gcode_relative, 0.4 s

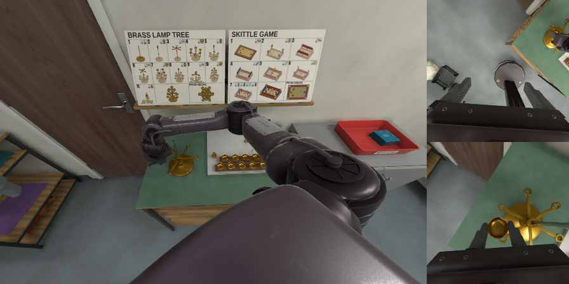R 580 -82 157, 40 -1 -92, -1 -100 0, 40. L 416 234 502, 0 0 -100, 0 -100 0, 110. Base. Head -39 50. Camera 116 -46 752, 50 -40 -77, -62 -78 0

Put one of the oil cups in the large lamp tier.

T1 G91 G1 X46.2 Y-9.6 Z-31.5 A-0.2 B-0.2 C4.9 S30.4
T2 G91 G1 X0.3 Y-0.5 Z0.0
